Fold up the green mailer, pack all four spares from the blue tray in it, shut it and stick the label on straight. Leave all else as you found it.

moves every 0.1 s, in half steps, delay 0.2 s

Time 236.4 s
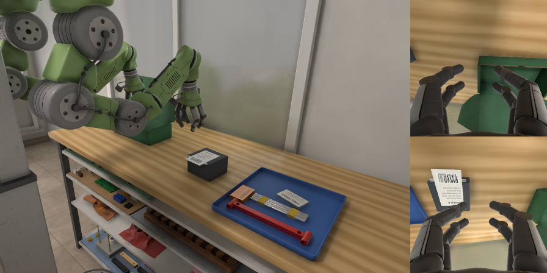C522 R490582484503598520422490562040t518472647i518528647m482528647r482472647e447555415 L430582532517598509422508562055t519535647i518465647m482464647r482535647e373557476

B496429499
B497430499
B496430499
B496431499
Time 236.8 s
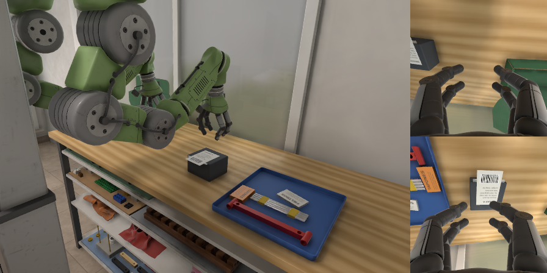C522 R509582466503598520422490562040t518472647i518528647m482528647r482472647e464555400 L450582514517598509422508562055t519535647i518465647m482464647r482535647e390557462

B496432499
B497433499
B497435499
B497437499
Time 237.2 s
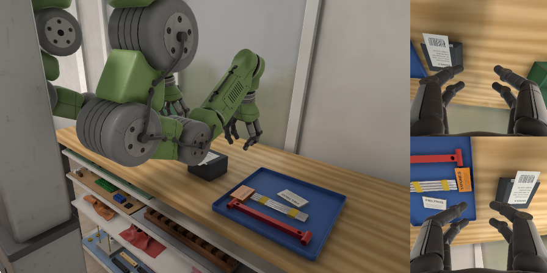C522 R534582443503598520423490563040t518472647i518528647m482528647r482472647e491555375 L474582492517598509422508563055t519535647i518465647m482464647r482535647e417557437

B497440499
B497443499
B497447499
B497451499
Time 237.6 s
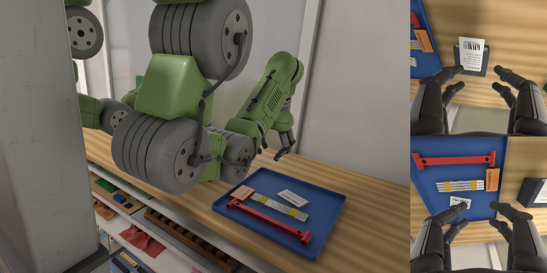C522 R551582428503598520423490563040t518472647i518528647m482528647r482472647e506555362 L492582477517598509423508563055t519535647i518465647m482464647r482535647e432557424

B498455499
B498459499
R496498501 B498463500
B498468500
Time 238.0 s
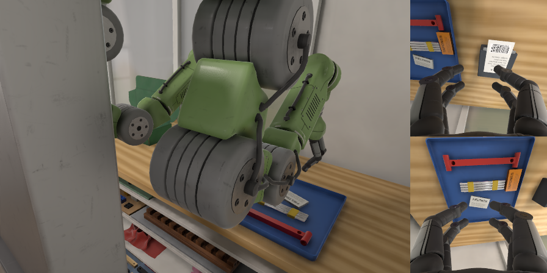C522 R568582412503598520423490563040t518472647i518528647m482528647r482472647e525555345 L509582461517598509423508563055t519535647i518465647m482464647r482535647e451557407

B499473500
B499478499
B499484500
B499489500
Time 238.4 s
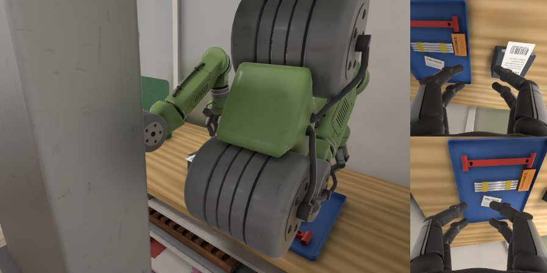C522 R577582404503598520423490563040t518472647i518528647m482528647r482472647e533555337 L518582453517598509423508563055t519535647i518465647m482464647r482535647e460557399

hold
hold
hold
hold
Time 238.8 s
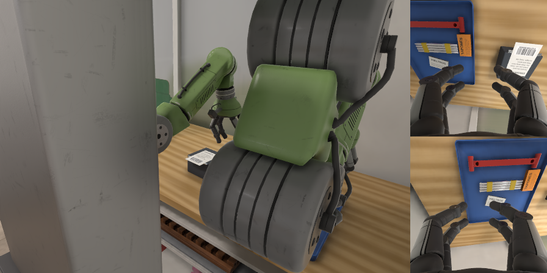C522 R579582402503598520423490563040t518472647i518528647m482528647r482472647e536555335 L520582451517598509423508563055t519535647i518465647m482464647r482535647e462557397

hold
hold
R501500496500502500500m500499500 L504500496t500501500
R508500494499516501500t500494499i500505499m500505500r500495499 L518504490500502503500t500506500i500494500m500494500r500506500
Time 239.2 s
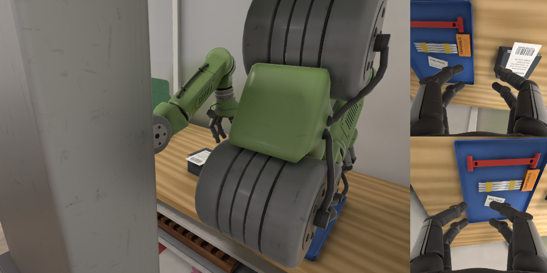C522 R578582403503598520423490563040t518472647i518528647m482528647r482472647e535555335 L519582452517598508423508563055t519535647i518465647m482464647r482535647e462557397

R516500490497530503500t500490499i500510499m500509500r500491499e503498503 L537508483499504504500t500512500i500488500m500489500r500512500e518488504
R520500489497538506500t500492500i500509500 L547512482499506504500t500516500i500484500m500484500r500516500
R521500487497538506500r500495500 L550512482499506504500t500517500i500482500m500482500r500518500
R521500487497538503500 L550514479499506504500t500516500i500484500m500484500r500516500
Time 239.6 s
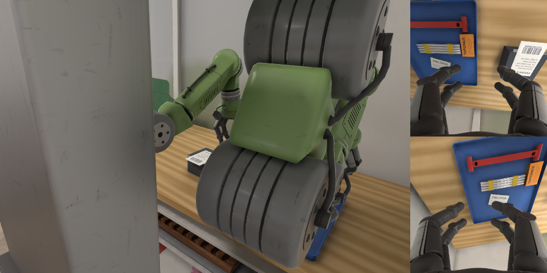C522 R581582401505598518433490573053t518465646i518534646m482534647r482466646e536555335 L525583449515599508424507564071t519544647i518457647m482457647r482543647e464556397

R520500489497538503500e510498507 L550512479499506504500
R520500489496538504500 L548510480499506504500
R520500489496538504500 L547510482499506504500
R520500489497538503500 L547510482497506503500
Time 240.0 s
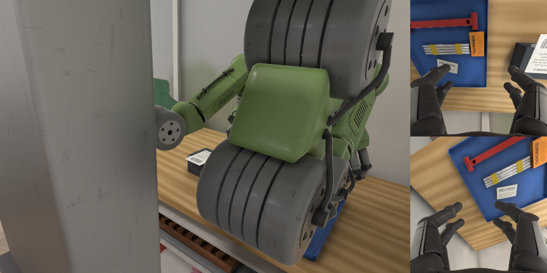C522 R586583398506599514460490591059t518463647i518537647m482537647r482463646e538553336 L537587445511599506427504568107t519562647i518439647m482439647r482561647e472555400

R520500489497538503500e510496507 L548514480497506503500
R520500489499538504500e513496507 L548512480499506504500
R520500489497538506500e514494509 L548512480499506504500
R520500489496538504500 L548510480499506504500
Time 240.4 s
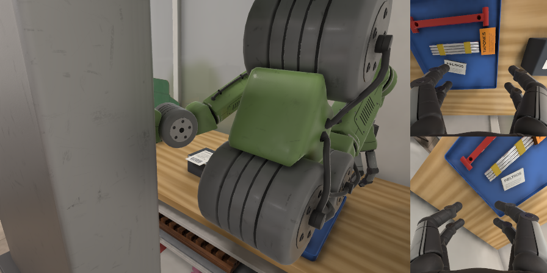C522 R590583397506599510483491598059t518463647i518537647m482537647r482463646e539551337 L546589441508600504429503571108t519562647i518439647m482439647r482561647e478554401

R521502487496538504500 L545512480499506504500
R520500489497538503500e514496509 L545510480497506503500e523494503
R518500487497538503500e513496507 L548512480497506503500e540490503
R520498489497538503500e514490509 L547512482499506504500e544488504
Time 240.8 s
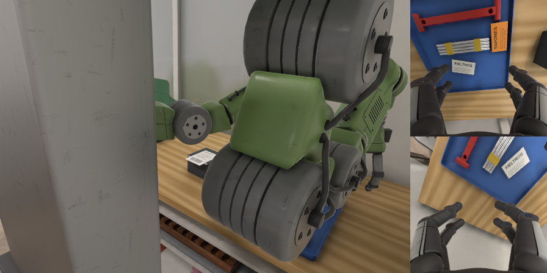C522 R596584394504600506515494599059t518463647i518537647m482537647r482463646e543549339 L557592437504600502433502574108t519562647i518439647m482439647r482561647e488551402

R520500489496538504500e516484507 L547512482499506504500e542488503
R520500489496538504500e517488509 L544520482500506503500e538492501
R520500489497538503500 L540526483499504501500
R520500489497538503500e518496507 L524536490499502501500e517498503
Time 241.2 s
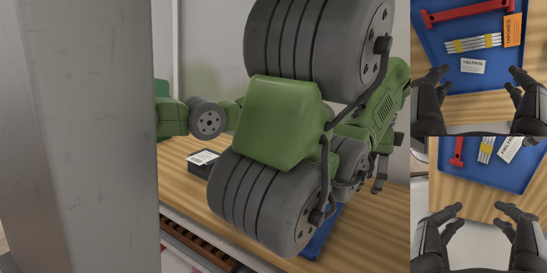C522 R600584391502600502542497591059t518463647i518537647m482537647r482463646e546547340 L568596433501600501436500577108t519562647i518439647m482439647r482561647e497549403

R517500489499534504500 L510540496500502500500
R510498493499522501500 L500530497
hold
R494496500500500500500
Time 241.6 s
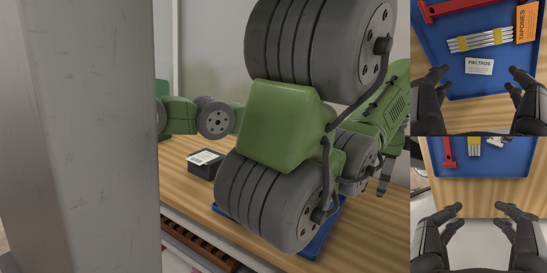C522 R604584389500600500561500579059t518463647i518537647m482537647r482463646e548546341 L571603431499600500437499578108t519562647i518438647m482439647r482561647e500549403

R494498500
L497498500
hold
hold
L497498503
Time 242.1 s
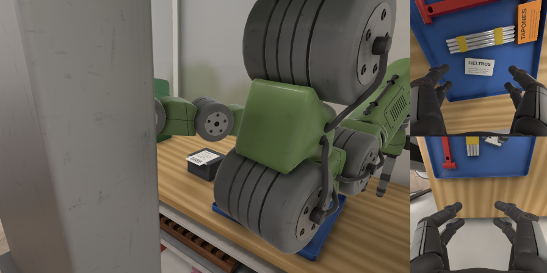C522 R604584389500600500562500578059t518463647i518537647m482537647r482463646e549545341 L571604431500600500437500578108t519562647i518438647m482439647r482561647e500550403

R497498503 L499498504
hold
L497498500
hold
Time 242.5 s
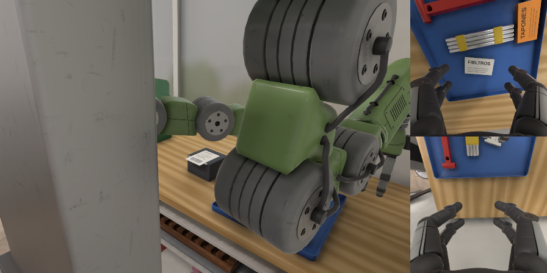C522 R604584390500600500562500578059t518463647i518537647m482537647r482463646e549545341 L571604432500600500437500578108t519562647i518438647m482439647r482561647e500549403

hold
L504532504500504500500
L510566507500508500500
L507584507500508500500
L504580504500506497500
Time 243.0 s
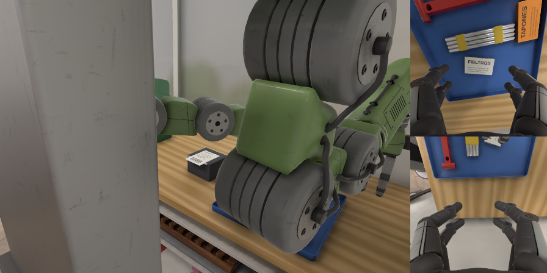C522 R604584390500600500562500578059t518463647i518537647m482537647r482463646e549545341 L572606432500600500438500579108t519562647i518438647m482439647r482561647e501550403

L500564503
L497542500
L496518499
Le503510500
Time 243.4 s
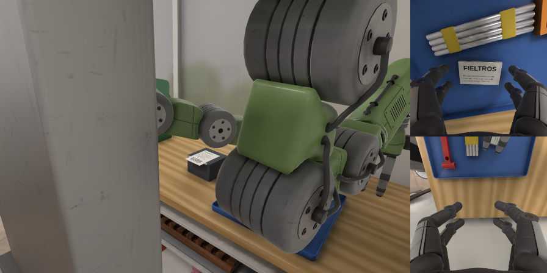C522 R604584390500600500562500578059t518463647i518537647m482537647r482463646e549545341 L574623434500600500442500581108t519562647i518438647m482439647r482561647e502555404

hold
hold
Lt500496500i500502500m500502500r500498500
L497500500t500493500i500504500m500504500r500496500
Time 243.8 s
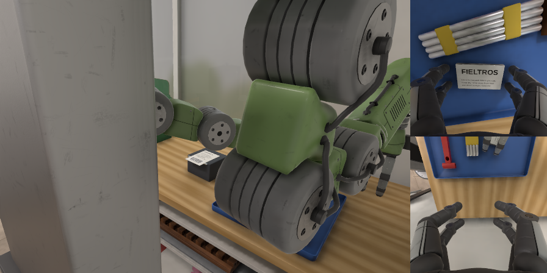C522 R604584390500600500562500578059t518463647i518537647m482537647r482463646e549545341 L573625433500600500442500581108t519562647i518438647m482439647r482561647e502556404

Lr500496500
Li500504500m500504500r500496500
Li500504500m500504500r500496500
Li500504500m500504500r500496500
Lt500498500i500504500m500504500r500496500
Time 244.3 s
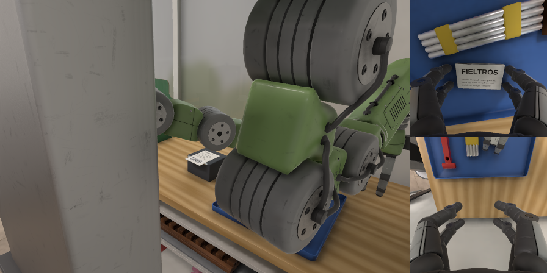C522 R604584390500600500562500578059t518463647i518537647m482537647r482463646e549545341 L574625433500600500442500581097t519556647i518443647m482443647r482557647e502556404

Lt500497500i500504500m500504500r500495500
Lt500497500i500504500m500504500r500495500
Lt500497500i500504500m500504500r500495500
Lt500497500i500504500m500499500r500501500
Lt500501500i500501500m500501500r500498500
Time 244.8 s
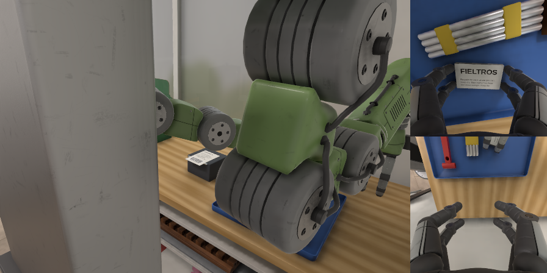C522 R604584390500600500562500578059t518463647i518537647m482537647r482463646e549545341 L574625434500600500442500581089t519553647i518448647m482448647r482552647e502556404

Lt500497500i500507500m500507500r500492500
Lt500492500i500512500m500513500r500486500
Lt500490500i500515500m500515500r500484500
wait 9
L499496499
L499486499
R494498500 L497470500
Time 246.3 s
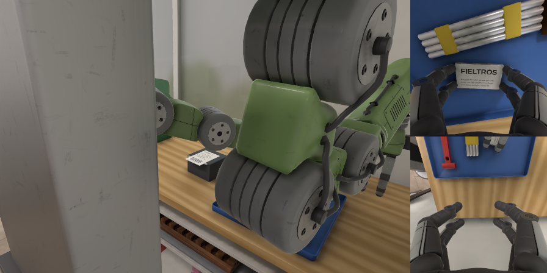C522 R604584390500600500562500578059t518463647i518537647m482537647r482463646e549545341 L574625433500600500442500581084t519551647i518451647m482450647r482550647e502556404

R490500504 L497442500e501488501
R484502507 L494418500e501482501
R482502510 L477410503500498500500e489484500
R482502510 L456420510500496500500
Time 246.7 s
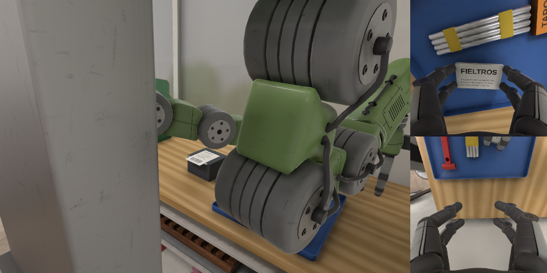C522 R603584391500600500562500578059t518463647i518537647m482537647r482463646e548545341 L574616434501600500442500581084t519551647i518451647m482450647r482550647e501555404

R482502510 L429442517501494499500
R482502510 L412464522503492497500
R482502510 L405476524503490497500
R480502508 L402482524504490499500
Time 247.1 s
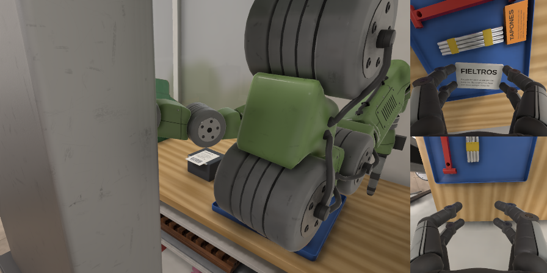C522 R600585393500600500562500578059t518463647i518537647m482537647r482463646e547545341 L561601437503600502438500579084t519551647i518451647m482450647r482550647e491555403

R482502510 L402482524503490500500
R483502508 L402482524501490499500
R483502508 L405482524503490497500
R479504513 L407484522503492497500
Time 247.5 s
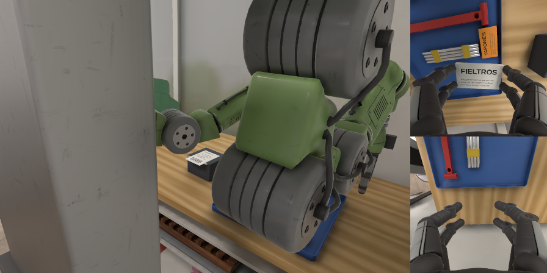C522 R597586395500600500562500578059t518463647i518537647m482537647r482463646e546545342 L544598442505600504434500575084t519551647i518451647m482450647r482550647e480558401

R458508528e489514508 L418488520503492500500
R432516545 L434492515503492500500
R418520554 L441494514503494500500
R416520555 L442494515501494499500
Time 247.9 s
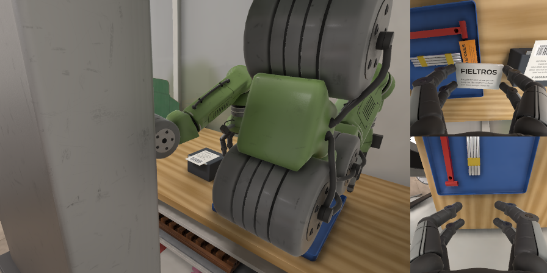C522 R588588401500600500562500578059t518463647i518537647m482537647r482463646e542548343 L525595447507600507429500570084t519551647i518451647m482450647r482550647e465560396

R416520552 L442496513501494499500
R418518554 L442494513501494499500e473498484
R418518554 L442492513503496500500e475496486
R421526551 L445492513503496500500e477498486
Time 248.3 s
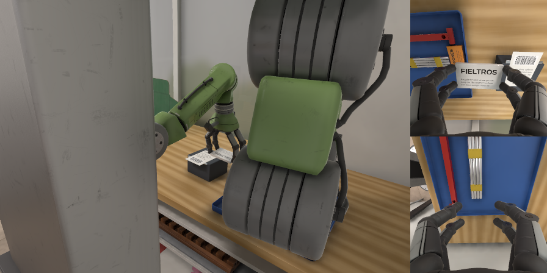C522 R571593414500600500562500578059t518463647i518537647m482537647r482463646e537548346 L513593450508599508426500567084t519551647i518451647m482450647r482550647e458561393

R436544541 L445494513501494499500e477498483
R455558528e493516510 L446494511501494499500e480502486
R477544514 L466496506
L489498500
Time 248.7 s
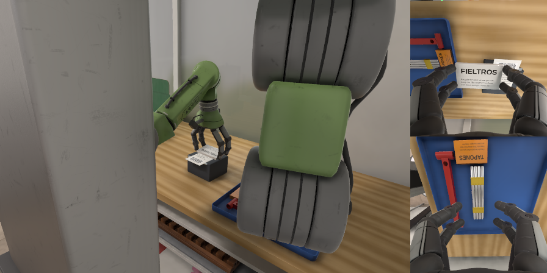C522 R558600422500600499562500578059t518463647i518537647m482537647r482463646e535550350 L503592453509599510424501565084t519551647i518451647m482450647r482550647e455560391

R500500497
hold
Re501516501 Le501498501
hold
